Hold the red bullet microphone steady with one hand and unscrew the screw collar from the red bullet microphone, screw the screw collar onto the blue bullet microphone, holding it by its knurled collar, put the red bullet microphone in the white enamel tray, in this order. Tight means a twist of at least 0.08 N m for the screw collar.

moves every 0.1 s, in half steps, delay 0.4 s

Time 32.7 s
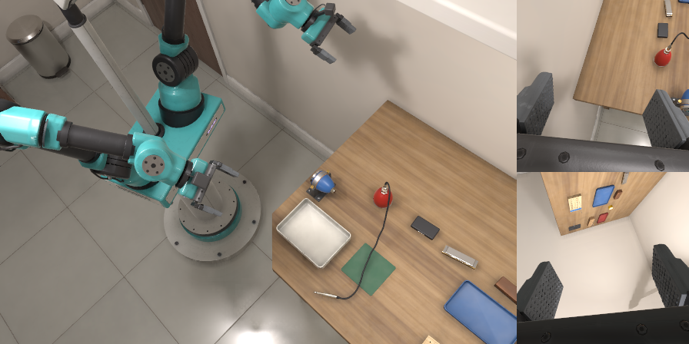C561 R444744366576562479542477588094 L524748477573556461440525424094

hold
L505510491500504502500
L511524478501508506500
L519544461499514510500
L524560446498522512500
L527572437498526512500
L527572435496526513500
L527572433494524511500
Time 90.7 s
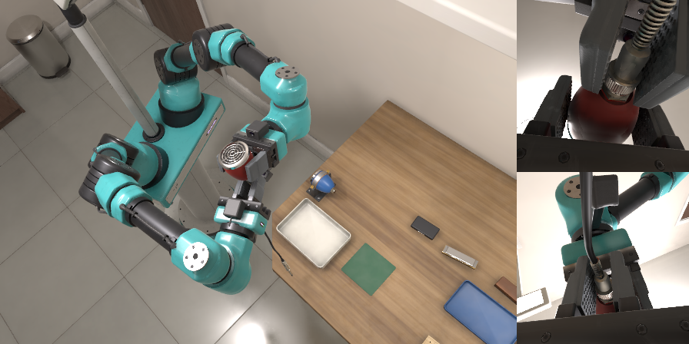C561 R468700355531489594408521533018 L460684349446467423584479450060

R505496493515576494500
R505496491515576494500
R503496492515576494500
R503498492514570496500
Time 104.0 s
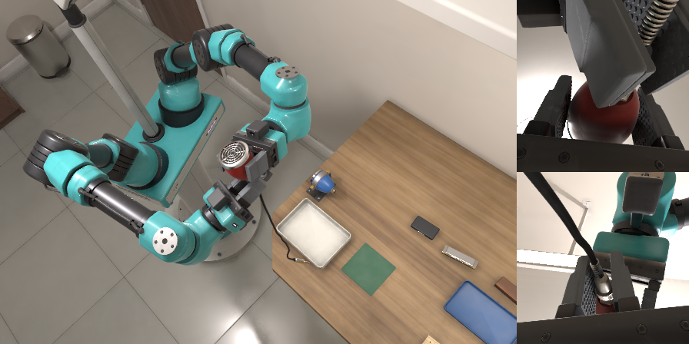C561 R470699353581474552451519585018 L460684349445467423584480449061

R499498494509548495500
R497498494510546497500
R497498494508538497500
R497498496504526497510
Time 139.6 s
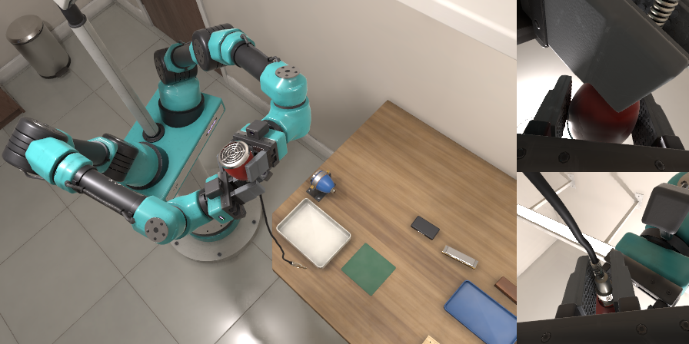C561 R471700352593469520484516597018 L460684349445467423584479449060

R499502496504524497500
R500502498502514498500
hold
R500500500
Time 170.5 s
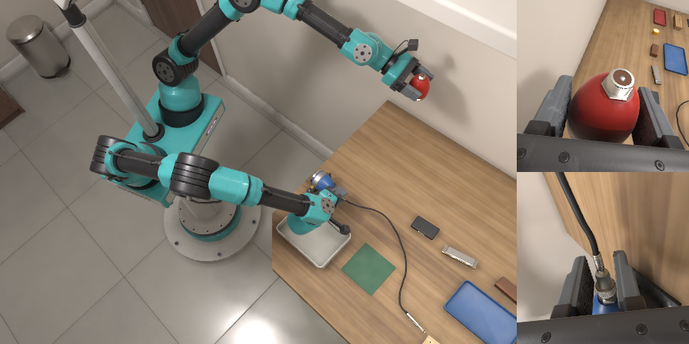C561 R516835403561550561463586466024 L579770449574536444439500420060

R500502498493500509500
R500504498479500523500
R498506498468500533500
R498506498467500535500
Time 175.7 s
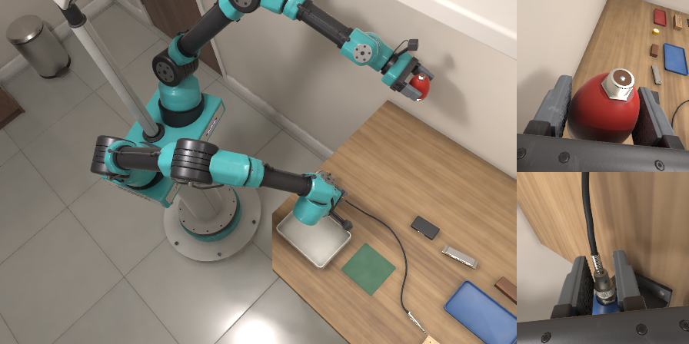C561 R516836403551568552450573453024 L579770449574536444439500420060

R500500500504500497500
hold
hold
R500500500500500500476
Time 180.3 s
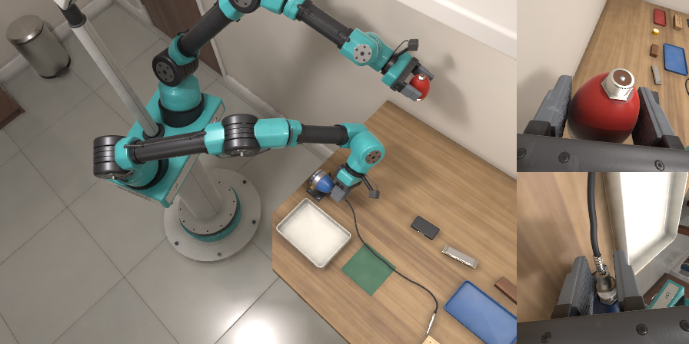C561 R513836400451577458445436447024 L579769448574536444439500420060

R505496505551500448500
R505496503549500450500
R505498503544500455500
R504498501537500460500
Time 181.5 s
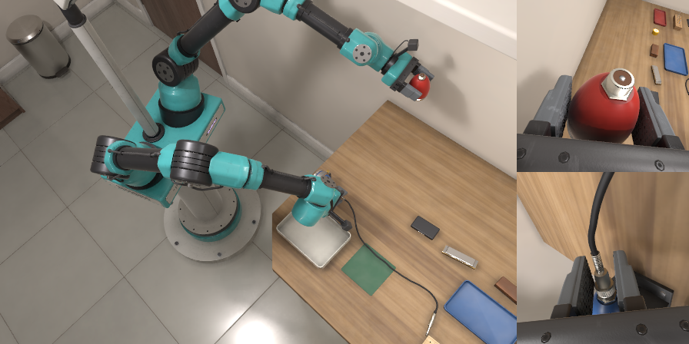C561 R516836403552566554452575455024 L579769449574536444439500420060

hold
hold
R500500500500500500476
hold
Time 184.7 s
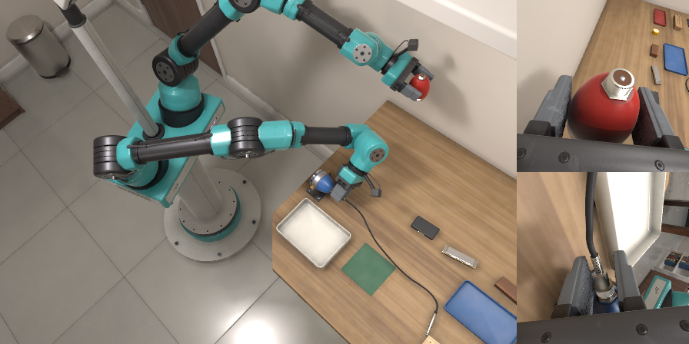C561 R513836400444567452451426454024 L579769448574536444439500420060

R505504503554500444500
R505500505560500439500
R507500505562500438500
R507498507560500439500
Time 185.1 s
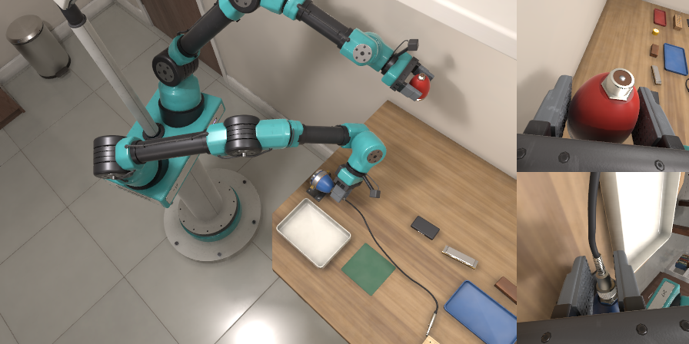C561 R513836400451577458444436447024 L579769449574536444439500420060

R507498505552500444500
R505498503549500450500
R505498503546500455500
R504498501541500460500
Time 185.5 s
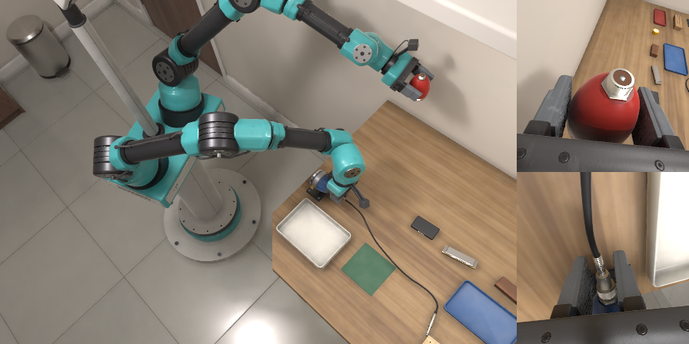C561 R514837401491600497428491431024 L579769449574536444439500420060

R504496501535500463500
R502498502535500463500
R503496504535498463500
R505496503537498464500
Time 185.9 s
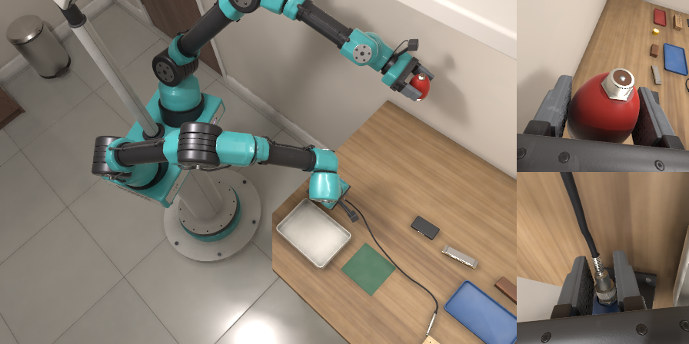C561 R515837403528590532434543438024 L579769448574536444439500420060

R504494501535498465500
R504496499526500472500
R504496499515500482476
hold
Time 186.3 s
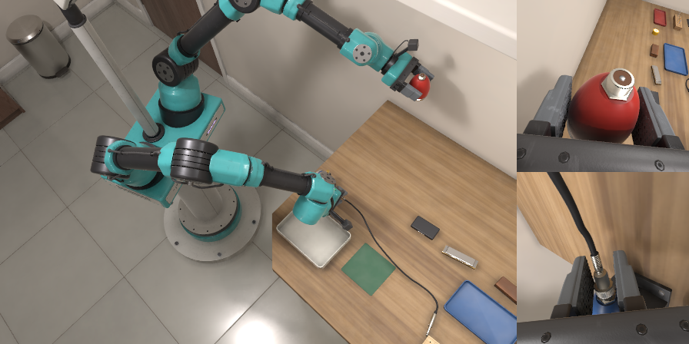C561 R515836403551569552450573453024 L579769448574536444439500420060

hold
hold
R500500498499500504500
R498502498486498518500
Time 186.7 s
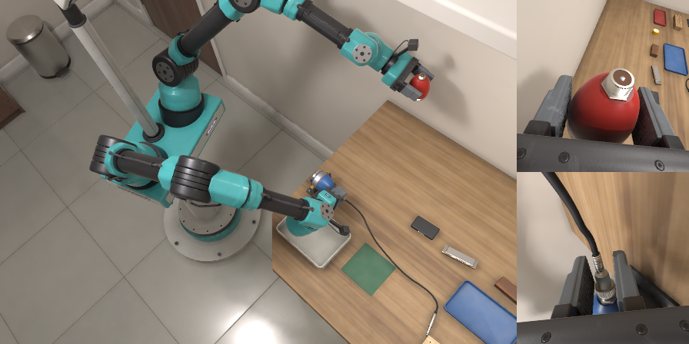C561 R516835403562547563466588468020 L579769449574536444439500420060

R498504498472498530500
R498506498467500535500
R498504498467502535500
R497504496465502535500 L500500500
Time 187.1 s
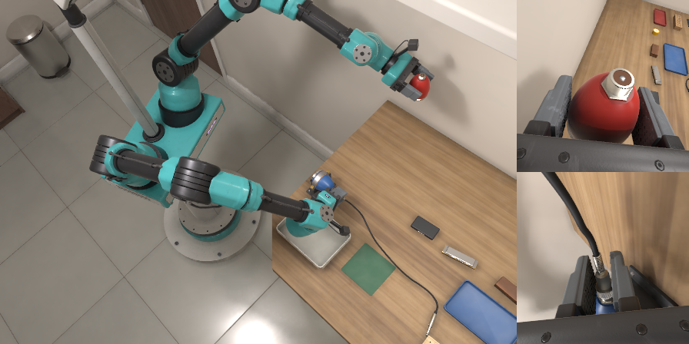C561 R516835403562547563466588468018 L579769449574536444439500420060

R497504496465502535500
R497504496465502537500
R497504496465502537500
R495502495458502545500
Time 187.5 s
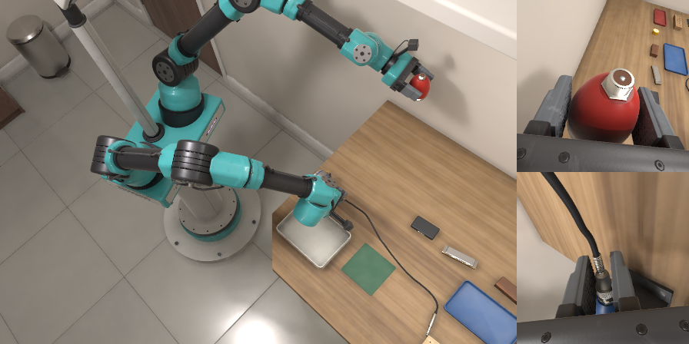C561 R516836403547573550447568449018 L579769448574536444439500420060

R495502495449502552500
R495500493445502554500
R495500495445502554500
R495498493444502557500
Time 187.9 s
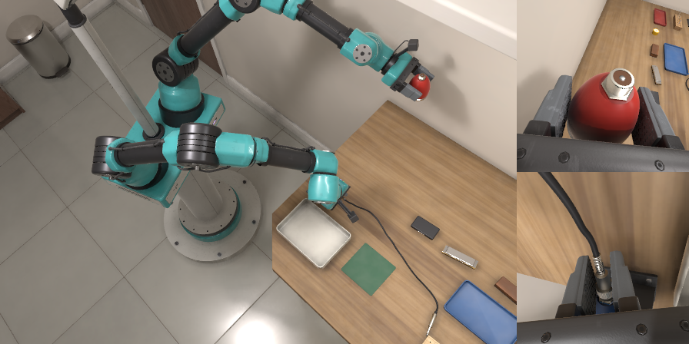C561 R515837402526591531434540437018 L579770449574536444439500420060

R495496495444500557500
R497496494451500550500
R497496496457502541500
R497496496470502527500
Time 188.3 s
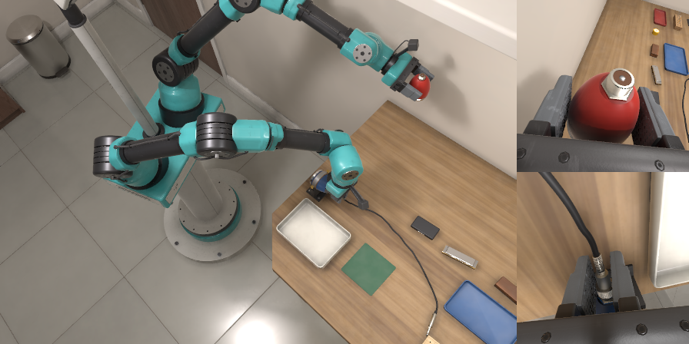C561 R514837401483598490429481432018 L579770449574536444439500420060

R500498498482500517500
R500498498491500507500
hold
hold
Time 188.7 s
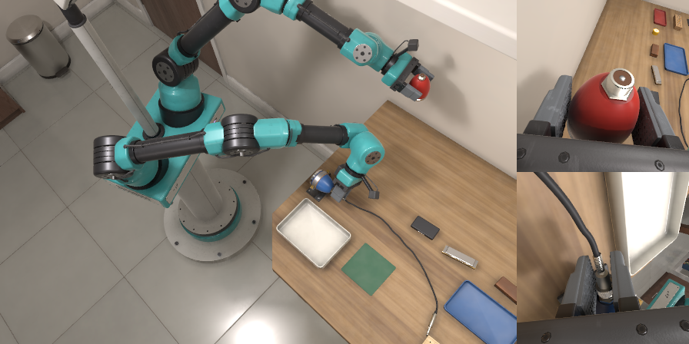C561 R513836400449575458446434448018 L579770449574536444439500420060

R500500500
R500500500500500500500
hold
hold
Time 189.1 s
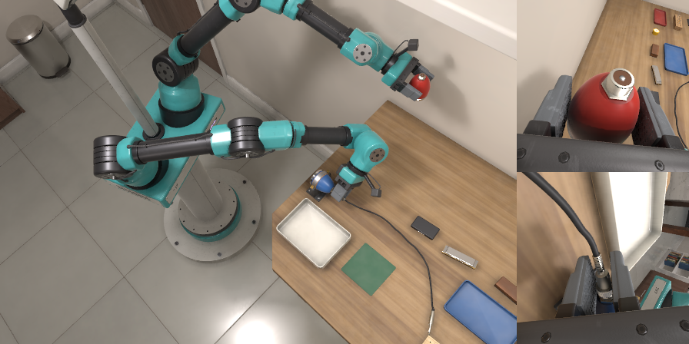C561 R513836400444567452451426454018 L579770449574536444439500420060

hold
hold
hold
hold
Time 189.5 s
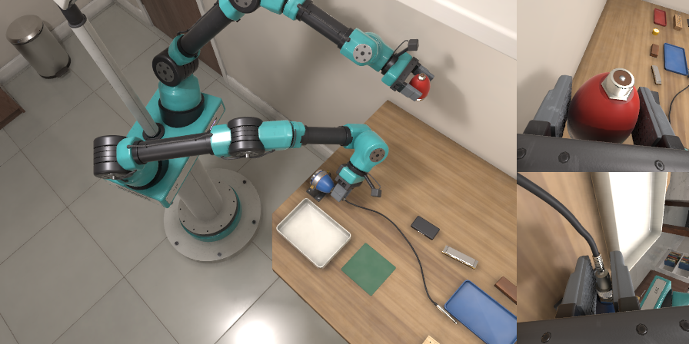C561 R513836400444567452451426454018 L579770449574536444439500420060

R500500500500500500510
R500500500500500500506
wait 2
R500500500502500498500
R500502502516500484500
R502504502532500467500
R504502501545500451500
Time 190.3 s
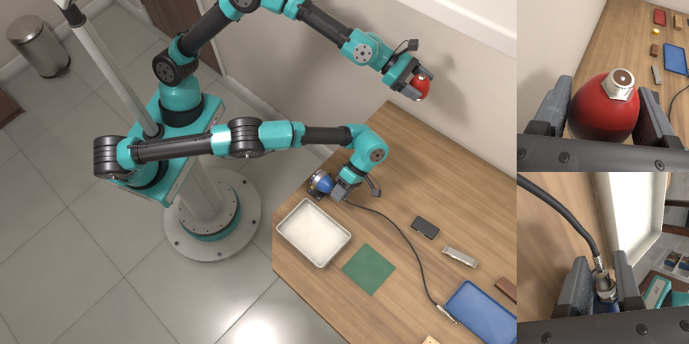C561 R513836400444567452451426454024 L579770449574536444439500420060

R507504505556500441500
R507500505560500439500
R505500505560500439500
R505498507558500441500
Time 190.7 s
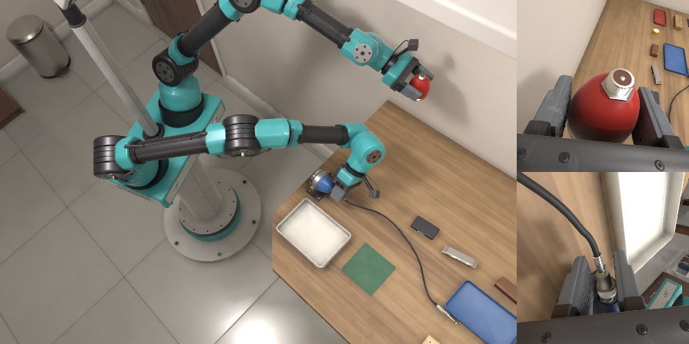C561 R513836400453579460443438446024 L579769448574536444439500420060

R507498505553500446500
R505498503549500450500
R504496501544500455500
R504496501539500460500
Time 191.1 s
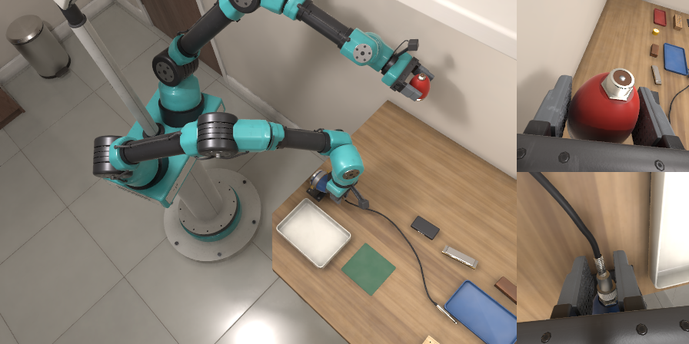C561 R514837402493600499428494431024 L579770449574536444439500420060

R505498503535500465500
R502498502535500465500
R502496502535498463500
R504494501537498462500
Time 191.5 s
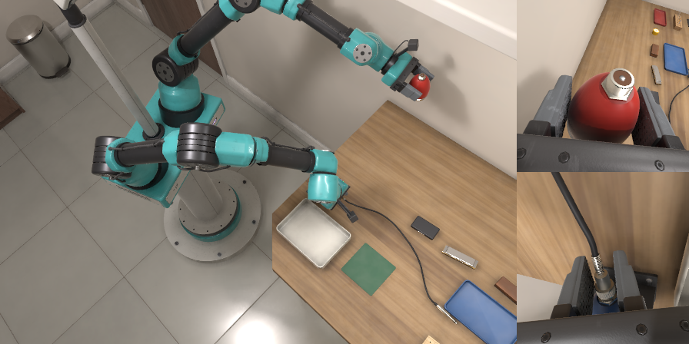C561 R515837403530589533435545439024 L579770449574536444439500420060

R504494501534498467500
R504496499525500474500
R502496500514500484500
R502498500
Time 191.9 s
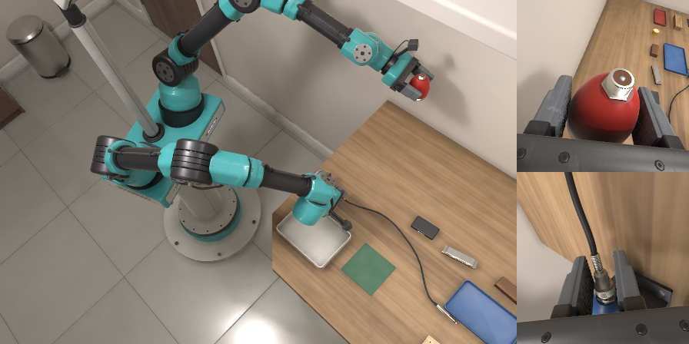C561 R515836403551567553451574454024 L579770449574536444439500420060

hold
hold
hold
R500500500502500500476
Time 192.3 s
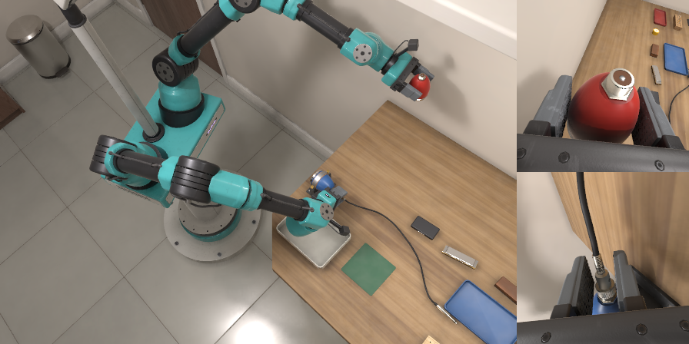C561 R516835403562548562465588467024 L579770449574536444439500420060

hold
R498502502
hold
R498502502493498507500
R498504502481498521500
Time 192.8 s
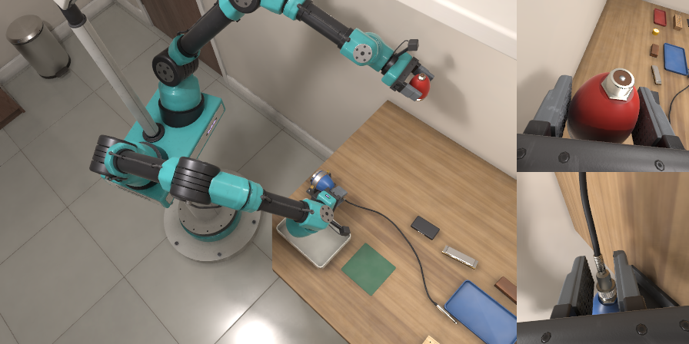C561 R516835403562545564467589469024 L579770449574536444439500420060

R496506501470500531500
R496506501467500535500
R496506501467500535500
R496506501465500535500
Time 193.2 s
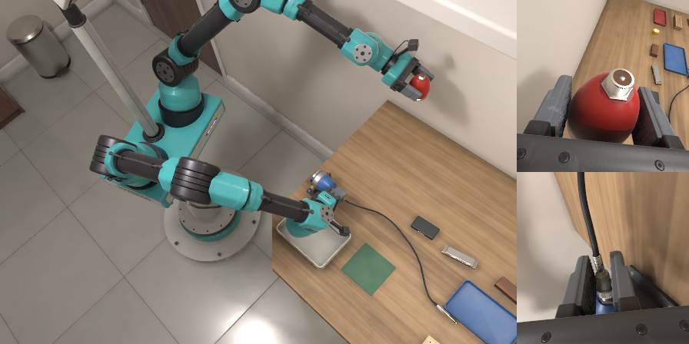C561 R516835403561548563465588467018 L579770449574536444439500420060

R496506501465500535500
R496506499465502537500
R496504499463502540500
R494504499456502545500
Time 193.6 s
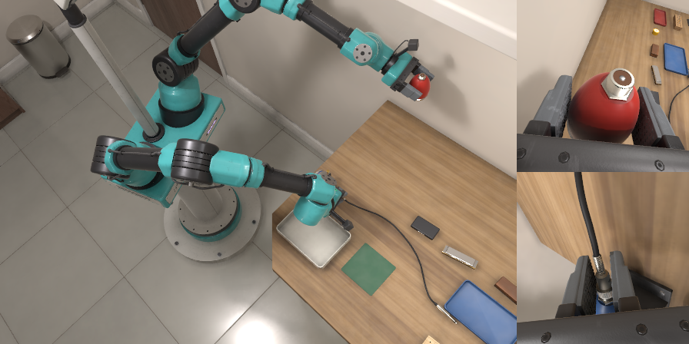C561 R516836403546574549446567449018 L579770449574536444439500420060

R493504497449502552500
R493502497446502556500
R493500497444502557500
R493500497444500557500
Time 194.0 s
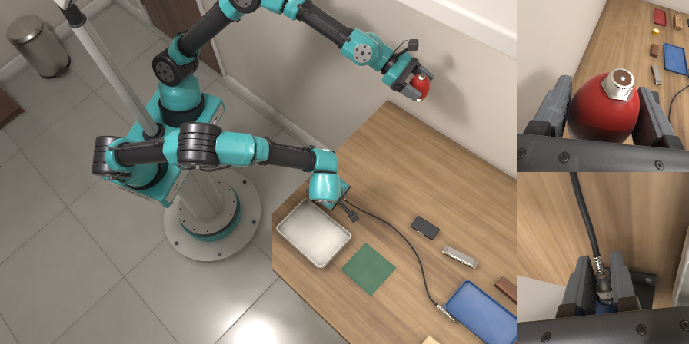C561 R515837402521594526432534435018 L579770449574536444439500420060

R493498497447500554500
R495498497452502547500
R496498499459502538500
R496498501472500526500
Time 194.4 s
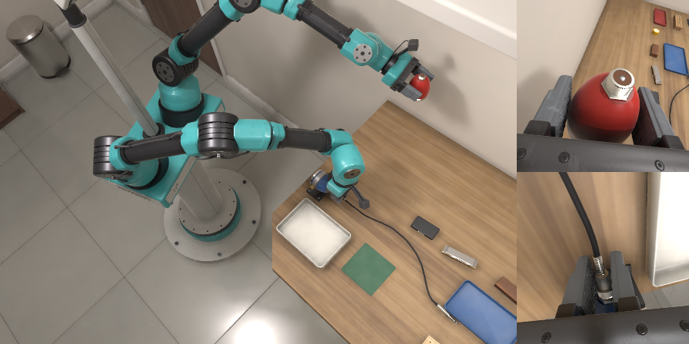C561 R514837401480597487430477433018 L579770449574536444439500420060

R498500500484500514510
R498500502491500505506
hold
R500500500500500500500
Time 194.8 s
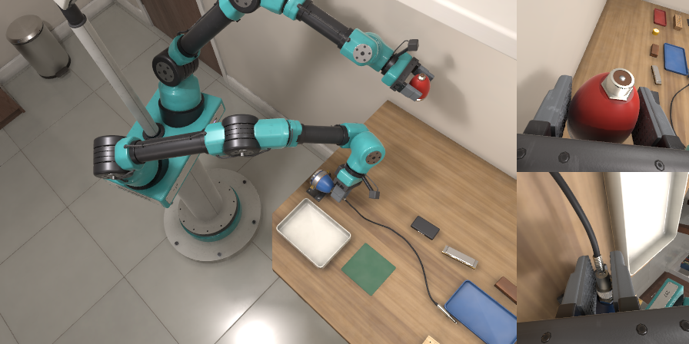C561 R513836400448574457447433448018 L579770449574536444439500420060

R500500500504500497500
R500502500517500481500
R502504502533500465500
R504502501547500451500
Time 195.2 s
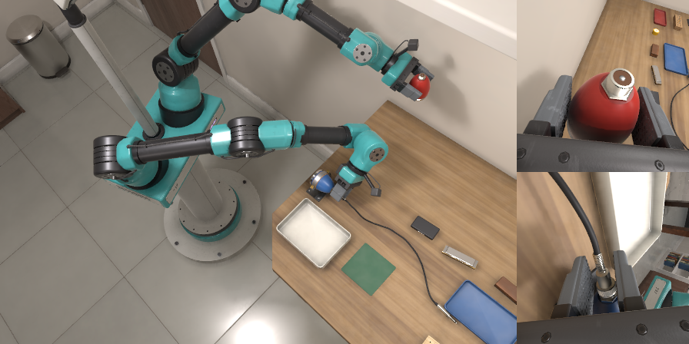C561 R513836400444567451451426454024 L579770449574536444439500420060

R507504505556500441500
R507500505560500439500
R507500507560500439500
R505496505558500441500
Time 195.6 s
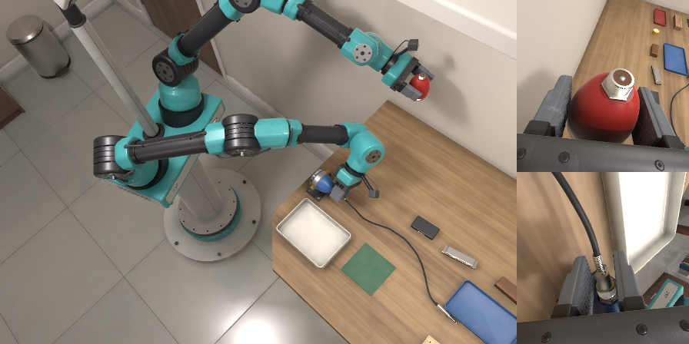C561 R513837400454579461442439445024 L579769448574536443439500420060

R505496503553500446500
R505496503549500450500
R505498503544500457500
R504498501539500460500
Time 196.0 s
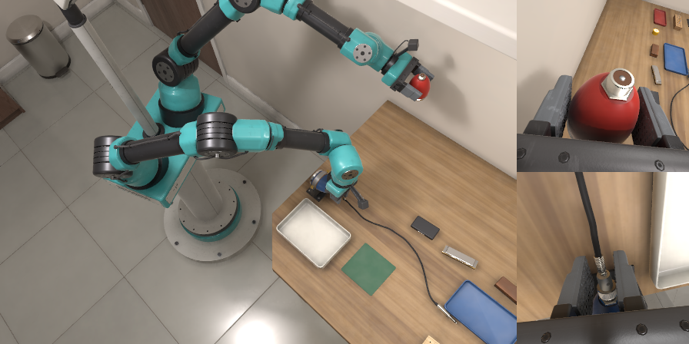C561 R514837402489599494428488431024 L579770449574536444439500420060

R504498501535500463500
R502496502535500465500
R504494501537500464500
R504494501537498462500
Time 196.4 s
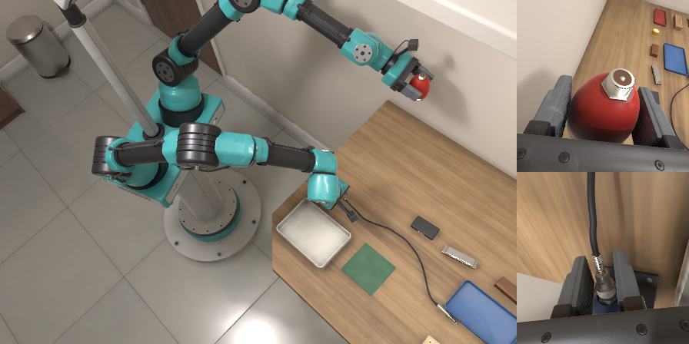C561 R515837403530589534435545439024 L579770449574536444439500420060

R504496501531498465500
R504496499523500474500
R502496500514500486476
R502498500
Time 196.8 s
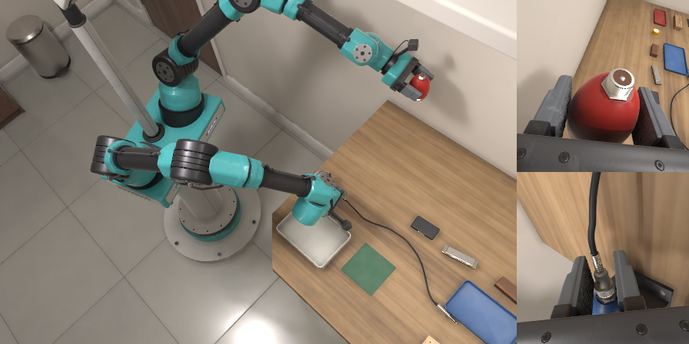C561 R515836403552567553451574455024 L579770449574536444439500420060

hold
hold
R500502500493498507500
R498504500481498521500
